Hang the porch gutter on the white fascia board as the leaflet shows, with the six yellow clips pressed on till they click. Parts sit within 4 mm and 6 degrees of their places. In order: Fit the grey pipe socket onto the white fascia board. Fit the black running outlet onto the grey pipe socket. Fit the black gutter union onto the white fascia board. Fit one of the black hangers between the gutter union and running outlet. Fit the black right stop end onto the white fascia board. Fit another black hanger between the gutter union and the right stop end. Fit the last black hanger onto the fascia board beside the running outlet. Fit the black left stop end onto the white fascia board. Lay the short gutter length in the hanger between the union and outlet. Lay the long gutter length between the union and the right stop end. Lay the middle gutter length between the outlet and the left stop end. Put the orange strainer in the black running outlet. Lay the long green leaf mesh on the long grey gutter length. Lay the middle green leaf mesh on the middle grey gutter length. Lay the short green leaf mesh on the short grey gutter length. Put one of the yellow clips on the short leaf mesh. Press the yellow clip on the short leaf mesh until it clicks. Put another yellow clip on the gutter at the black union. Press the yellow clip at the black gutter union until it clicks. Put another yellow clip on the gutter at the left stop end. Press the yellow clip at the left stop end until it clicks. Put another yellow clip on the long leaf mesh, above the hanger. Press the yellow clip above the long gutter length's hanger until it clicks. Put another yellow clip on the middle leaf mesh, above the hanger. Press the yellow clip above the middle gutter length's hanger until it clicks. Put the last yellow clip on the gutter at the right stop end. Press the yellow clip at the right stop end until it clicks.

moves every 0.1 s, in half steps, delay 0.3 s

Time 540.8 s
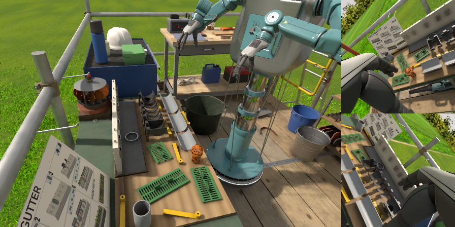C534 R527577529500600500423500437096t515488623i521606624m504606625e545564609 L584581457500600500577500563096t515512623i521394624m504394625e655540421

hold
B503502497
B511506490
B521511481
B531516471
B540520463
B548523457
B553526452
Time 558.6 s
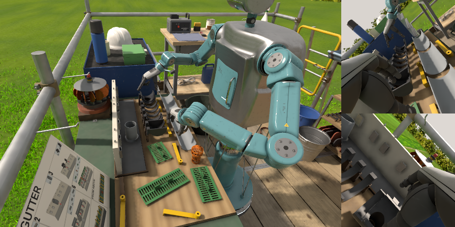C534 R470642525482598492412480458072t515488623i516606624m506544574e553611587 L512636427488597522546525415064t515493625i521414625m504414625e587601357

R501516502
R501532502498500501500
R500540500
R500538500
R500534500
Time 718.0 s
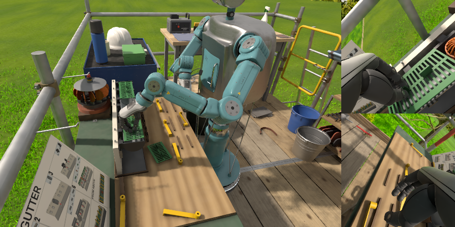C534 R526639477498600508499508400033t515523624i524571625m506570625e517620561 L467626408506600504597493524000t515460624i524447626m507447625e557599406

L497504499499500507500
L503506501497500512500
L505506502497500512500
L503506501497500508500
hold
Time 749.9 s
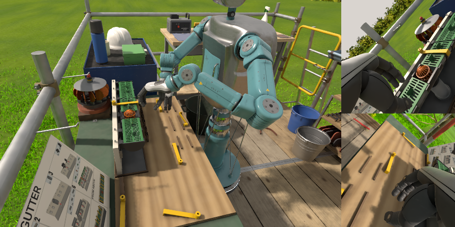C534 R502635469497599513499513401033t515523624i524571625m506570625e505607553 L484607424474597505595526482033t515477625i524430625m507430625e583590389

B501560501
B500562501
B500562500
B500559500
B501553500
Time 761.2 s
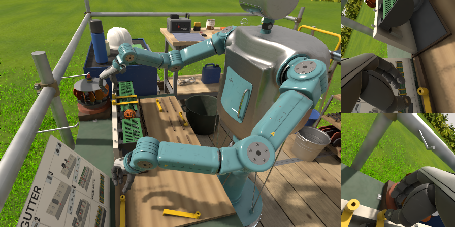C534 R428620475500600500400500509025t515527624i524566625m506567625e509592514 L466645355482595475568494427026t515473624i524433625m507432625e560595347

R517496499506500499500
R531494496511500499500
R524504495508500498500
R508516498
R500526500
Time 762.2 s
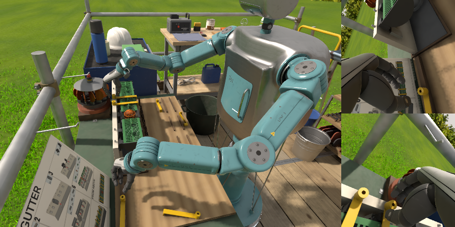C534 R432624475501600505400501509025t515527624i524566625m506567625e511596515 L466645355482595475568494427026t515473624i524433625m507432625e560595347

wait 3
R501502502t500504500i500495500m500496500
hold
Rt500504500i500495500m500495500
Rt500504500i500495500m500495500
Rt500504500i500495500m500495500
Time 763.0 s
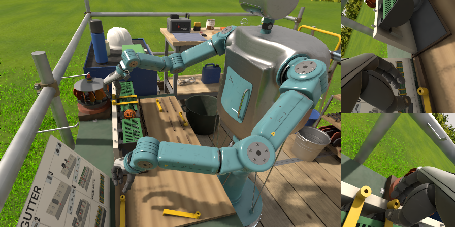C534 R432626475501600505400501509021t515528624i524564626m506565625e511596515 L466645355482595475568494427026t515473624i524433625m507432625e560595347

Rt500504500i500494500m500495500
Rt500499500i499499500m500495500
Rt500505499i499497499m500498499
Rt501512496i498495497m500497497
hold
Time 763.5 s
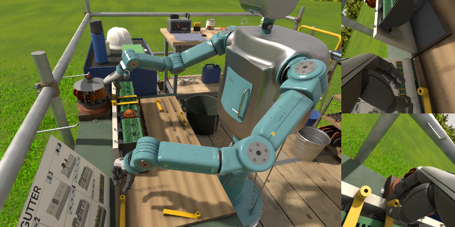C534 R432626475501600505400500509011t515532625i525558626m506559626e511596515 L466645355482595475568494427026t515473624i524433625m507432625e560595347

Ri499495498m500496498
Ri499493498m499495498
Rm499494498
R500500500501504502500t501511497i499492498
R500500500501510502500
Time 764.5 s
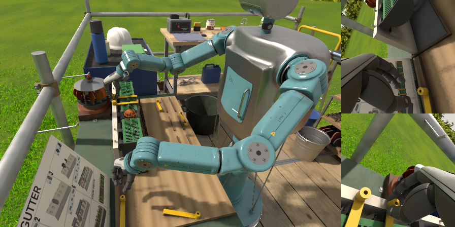C534 R432626475501600505401500515008t515534624i525557626m506558625e511596514 L466645355482595475568494427026t515473624i524433625m507432625e560595347

Rt501510497i498494498m500496498
Rt500503499i500498499m500498499
R500498500499498498500t500499500i500501500m500501500
Rt500499500i500501500m500501500
R500498500500500500500t500499500i500502500m500502500
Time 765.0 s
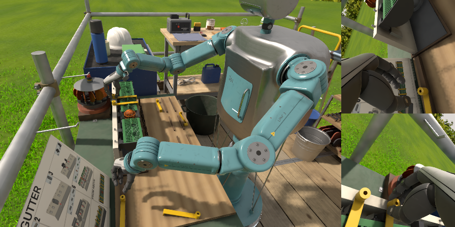C534 R432626475501600505401500515009t515534624i524558626m506558625e511596514 L466645355482595475568494427026t515473624i524433625m507432625e560595347

Rt500498500i500502500m500503500
R500498500t500494500i500507500m500506500
R500494500t500494500i500508500m500506500
R500488500t500497500i499506500
R500474500i499502500
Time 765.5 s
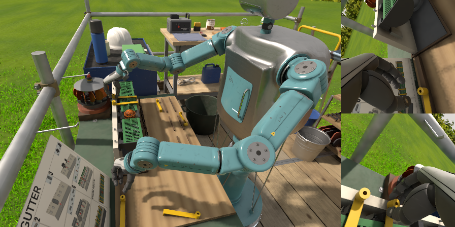C534 R432626475501600505401500515015t515531624i525560626m506561625e511596514 L466645355482595475568494427026t515473624i524433625m507432625e560595347

R496462502
R482474504494500501500
R470494507490500502500
R476502505492500502500
hold
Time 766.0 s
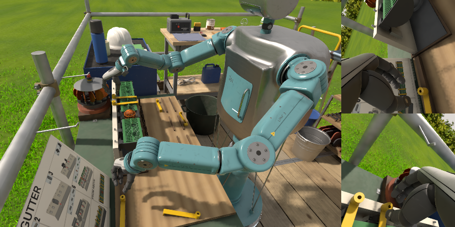C534 R432620475501600505401500515025t515527624i524567625m506566625e510594514 L466645355482595475568494427026t515473624i524433625m507432625e560595347

hold
hold
hold
R500512500
R502522499
R502524499
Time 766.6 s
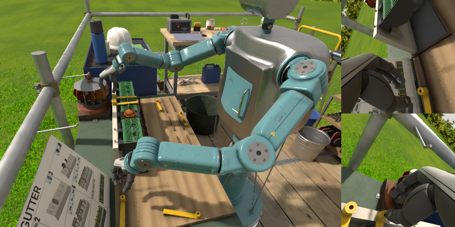C534 R428620476500600500401500515025t515527624i524567625m506566625e509592513 L466645355482595475568494427026t515473624i524433625m507432625e560595347

R500520500
R501528502
R501534502
R501534502t501499501
R499532503t502499501
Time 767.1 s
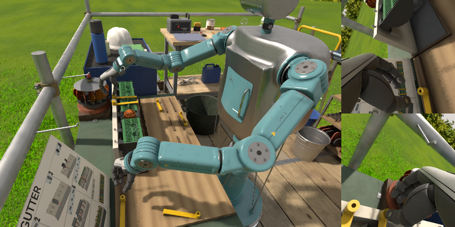C534 R428622475500600500401500515024t514527624i524567625m506566625e509594513 L466644355482595475568494427026t515473624i524433625m507432625e560595347

R499512503e500502509
R501492502t503498501e497494508
R501488502t503497502
hold
Rt499500500
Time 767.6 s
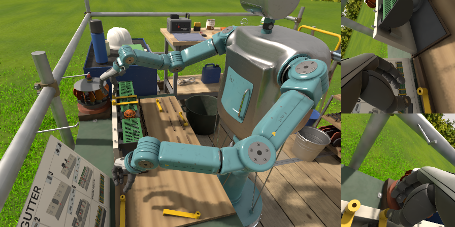C534 R428622476501600499401501514023t514528624i524567625m506566625e509593514 L466645356482595475568494427026t515473624i524433625m507432625e560595347

R498500501
Rt499501499
R500496500t500497499i500504500m500504500 L497510499503502501500
R500490500 L495524498505504502500
R511482504500504504500t500497500 L495532498507504501500
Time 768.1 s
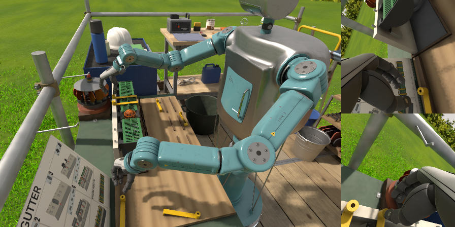C534 R428621476500600500401500515025t516526625i524567625m506566625e509593514 L466645355482595475568494427026t515473624i524433625m507432625e560595347

R530474508501510506500 L497530499
R557474517502516510500 L500520500
R585480524505522515500
R600492530506528517500
R606500532506530517500
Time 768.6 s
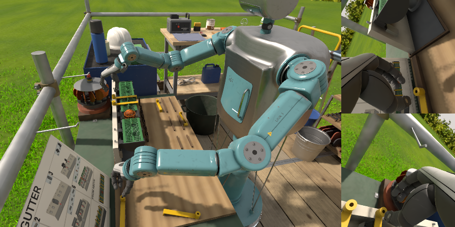C534 R431617477498600500402498518032t515523624i524571626m506570625e510594516 L465650355481596479566497425026t515473624i524433625m507432625e558596350

R600508532505528515500e538536537
R588514531507524514500e540540523
R568514523508518512500e564578467
R553514519506516508500e580592431
R537514518504512503500e559562448
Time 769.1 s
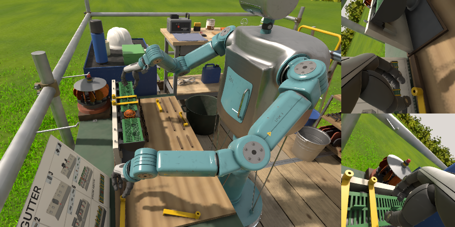C534 R455615484483598507410481539032t515523624i524571626m506570625e519605527 L465651355481596479566497425026t515473624i524433625m507432625e558597350

R518508509504506500500e525524479
R504504503
hold
hold
L503516501503502501500
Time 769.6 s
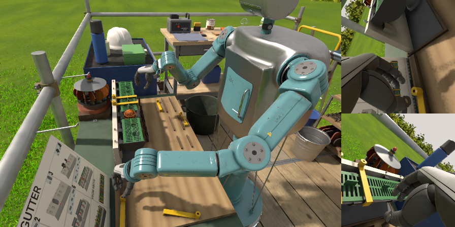C534 R467618489477596513417474549032t515523624i524571626m506570625e533620519 L465651355481596479566497425026t515473624i524433625m507432625e559597350

L503530501504504500500
L503536501
L501534502
L500530500
L500524500
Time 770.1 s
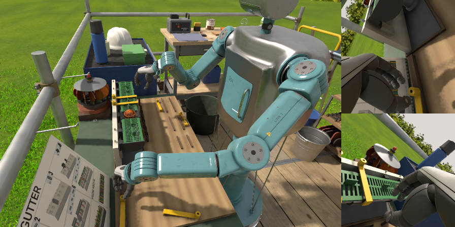C534 R467618489477596514417473549032t515523624i524571626m506570625e533620519 L466654355480596481565498424026t515473624i524433625m507432625e558598351

L500514500
hold
hold
hold
hold
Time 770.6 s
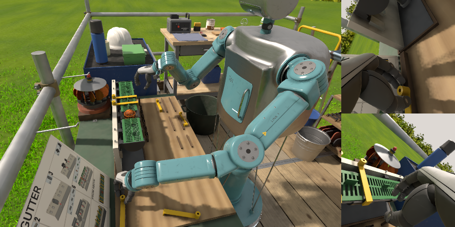C534 R467618489477596514417474549032t515523624i524571626m506570625e533620519 L466661355480596481565499424026t515473624i524433625m507432625e557599354

Lt500496500i500505500m500505500
L499502498
Lt500496500i500506500m500505500
L500500500t500496500i500506500m500505500
Li500506500m500505500
Lt500496500i500506500m500505500
Lt500501500i499501500m500505500
Lt500496499i499503499m500501499
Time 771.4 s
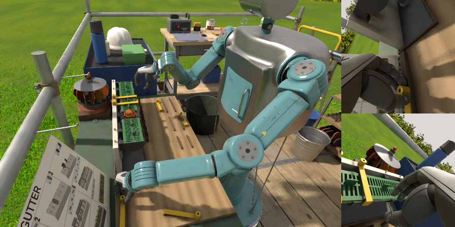C534 R467618489477596514417474549032t515523624i524571626m506570625e533620519 L465661355480596481565499424015t515469624i524439626m507438625e557599354

Lt501489497i499505498m499503498
Lt501485495i499507497m499504497
hold
Lt501486496i498507498m500506498
Lm500507497
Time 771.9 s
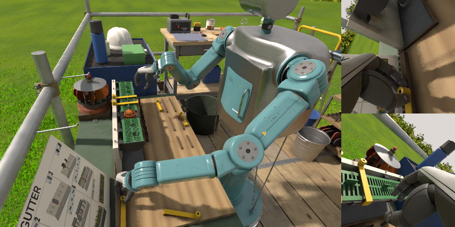C534 R467618489477596514417474549032t515523624i524571626m506570625e533620519 L466661355480596481565498424011t515468624i524443626m506442625e557599354

L500490500500496500500i498508497
L500474500500490500500
L500460500500480500500t501486496
L498456501500470500500t501485495m500507497
L499454498501464502500i498508497
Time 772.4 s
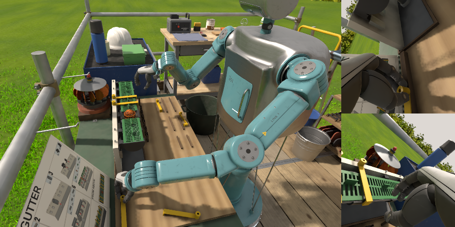C534 R467618489477596514417474549032t515523624i524571626m506570625e533620519 L466661355481596481566498425009t515466624i524443626m506442625e557599354

L498454496501462502500
L498454496502462499500
L498454496502462499500
L499454494500462500500
L499454494500462500500e497488493
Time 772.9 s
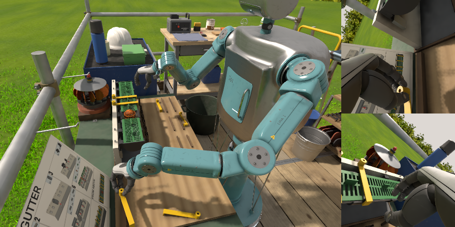C534 R467618489477596514417474549032t515523624i524571626m506570625e533620519 L466649355485596477583499444009t515466624i524443625m507442625e562599348

L498454492501462502500e494486496
L498456492500462500500
L500456491500460500500
L500456491500460500500
L499454489500462500500
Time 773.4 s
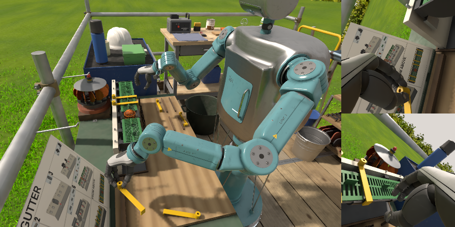C534 R467618489477596514417474549032t515523624i524571626m506570625e533620519 L466637353494596474597499476009t515466624i524443625m507442625e562596346

L499454489500464500500
L499456489498462501500
L499458489498462501500
L499456485500462500500
L500456482500462500500
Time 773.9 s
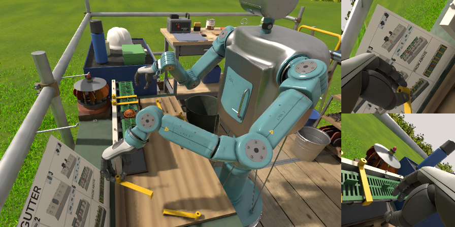C534 R467618489477596514417474549032t515523624i524571626m506570625e533620519 L466625350503596473599500512009t515466624i524443625m507442625e557593348

L499462480499462498500
L500474476499462498500
L500494478498464501500
L501516484498468501500
L501526493500472500500
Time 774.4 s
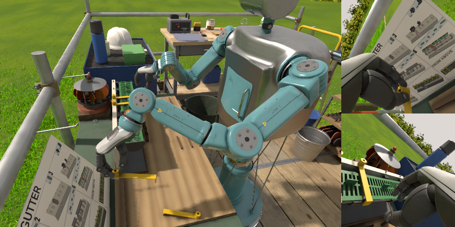C534 R467618489477596514417473549032t515523624i524571626m506570625e533620519 L466614346512596476589500545009t515466624i524443625m507442625e550587353

L499526498500478500500
L500518500498486501500
L500508500
hold
hold
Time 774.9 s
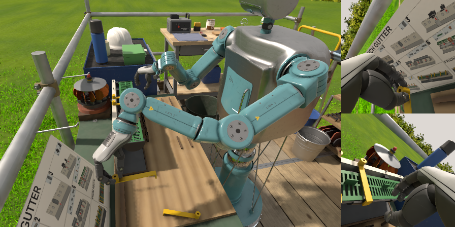C534 R467618489477596514417474549032t515523624i524571626m506570625e533620519 L466617343519596480573500568009t515466624i524443625m507442625e546585358

L500500500
hold
B500496500
B500487500
B500473500
B500460500
B499450501
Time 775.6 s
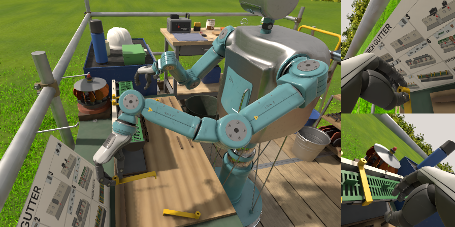C534 R467618489477596514417473549032t515523624i524571626m506570625e533620519 L466618343519596480571501570009t515466624i524443625m507442625e546586359

B499444501
B500442501
B500442500
B499446500
B499454501
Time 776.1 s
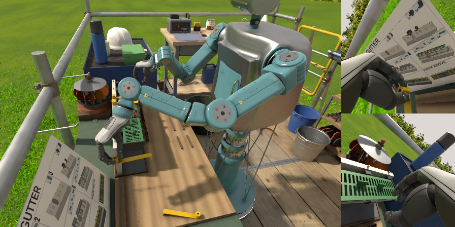C534 R461618511477596514417473549032t515523624i524571626m506570625e527620541 L461618365519596480571501570009t515466624i524443625m507442625e541586381

B500465501
B500477500
hold
hold
hold
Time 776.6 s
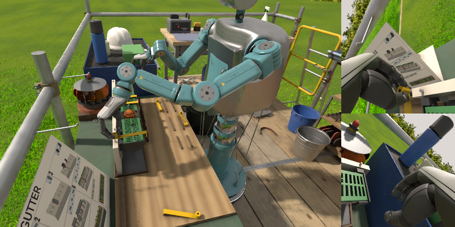C534 R454618539477596513417474548032t515523624i524571626m506570625e520620568 L454618392519596479571501570009t515466624i524443625m507442625e534586408

hold
hold
hold
Lt500485495i499507498
hold
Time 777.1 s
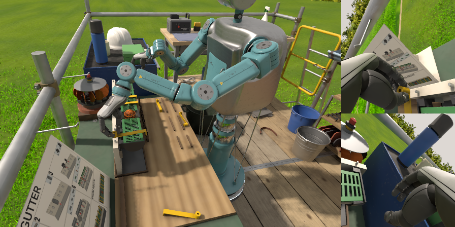C534 R453618540477596514417474548032t515523624i524571626m506570625e520620570 L453618393519596480571501570009t515466624i524443625m507442625e533586410

hold
L500502500
L500506500502500499500
L500514500
L500518500
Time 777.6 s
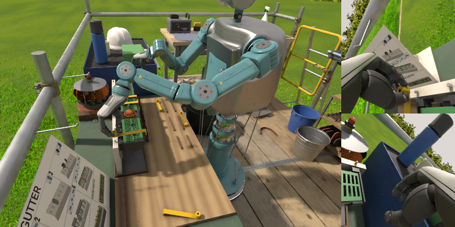C534 R453618540477596514417474548032t515523624i524571626m506570625e519620570 L453618394519596480571501570009t515466624i524443626m507442625e533586410

L500512500
hold
hold
hold
L498504501504498503500
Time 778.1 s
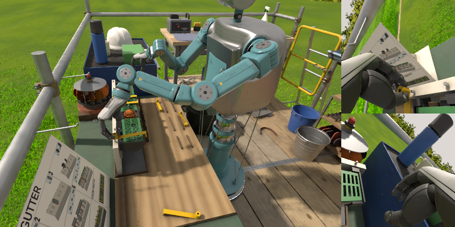C534 R453618540477596514417474548032t515523624i524571626m506570625e519620570 L453621394519596481571500570009t515466624i524443626m507442625e533587410

L496508502506496504500
L498512501
L500512500503498501500
L500512500
L500510500
L500512500
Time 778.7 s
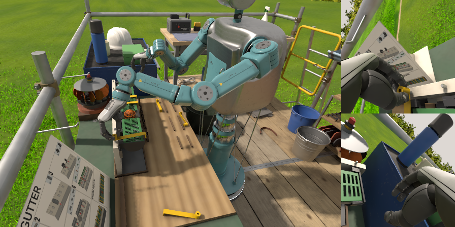C534 R453618540477596514417474548032t515523624i524571626m506570625e519620570 L453623394518597484570499572009t515466624i524443626m507442625e533587411

L500514500
L500510500t502485495
hold
hold
L500502500t501488496i498506498m499506497
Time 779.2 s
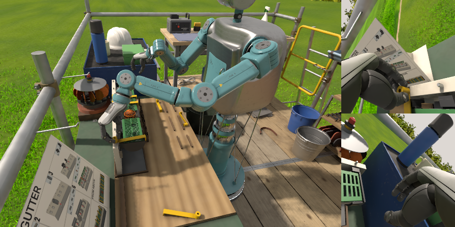C534 R453618540477596514417474548032t515523624i524571626m506570625e519620570 L453626394518597484569499572008t515466624i524443626m507442625e534588411

Lt500495499i499502499m500502499
L501500502t500501500i500499500m500499500
Lt500501500
Lt500502500i500499500m500499500
L501500502t500502500i500498500m500498500
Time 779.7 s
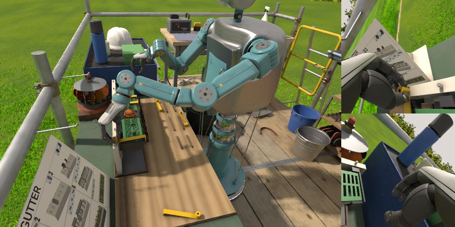C534 R453618540477596514417474548032t515523624i524571626m506570625e519620570 L453626394518597484569499572010t515467624i524442626m506441625e534588411

L501496502t500505500i500494500m500495500
L500488500i500490499m500493500
L502472499i499492499m500494500
L501460497501500502500i499497500m500497500
L496472491507500510500t501501500m500500499
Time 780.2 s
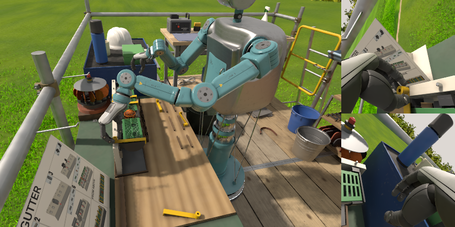C534 R453618540477596514417474548032t515523624i524571626m506570625e519620570 L453625394518597484569499572019t514471624i524438626m506437625e534589411

L491492482516500519500m500501500
L492506477522500523500i500501500
L491504480522500523500
L494504487514500515500
hold
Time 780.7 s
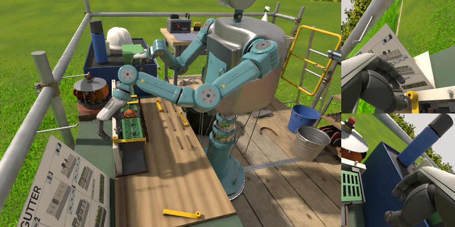C534 R453618540477596514417474548032t515523624i524571626m506570625e519620570 L452620392509599492569500572025t515473624i523433626m506433625e535588408

hold
hold
L500506500
L500514500
L500518500
L500520500
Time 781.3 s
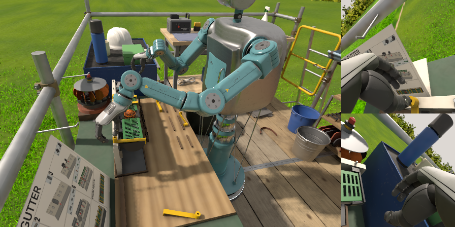C534 R453618540477596514417474548032t515523624i524571626m506570625e519620570 L450620390500600500570500572025t515473624i524433626m506433625e539590405

L500526500
L500532500
L502532499
L501528497
L501508497
